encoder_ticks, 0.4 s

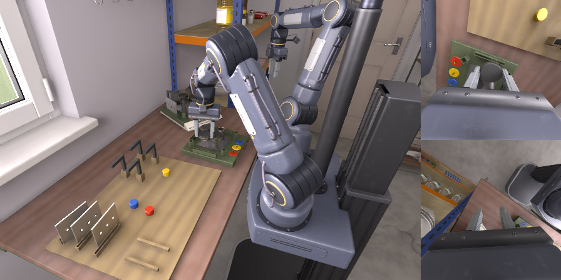R joints 46 -17 -5 101 -14 80 -85, 191 -484 1113, 0 0 -100, -58 82 0, 40. L joints -36 41 10 94 -24 62 -21, 386 -69 977, 0 0 -100, 98 18 0, 48. Torso joints 514. Base. Camera 112 713 1482, 26 -80 -54, -95 -31 2
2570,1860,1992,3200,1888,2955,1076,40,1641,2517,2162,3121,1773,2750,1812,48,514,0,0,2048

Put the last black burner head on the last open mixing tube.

2570,1860,1992,3200,1888,2956,1076,40,1551,2607,2214,2980,1773,2830,1780,38,514,0,0,2048
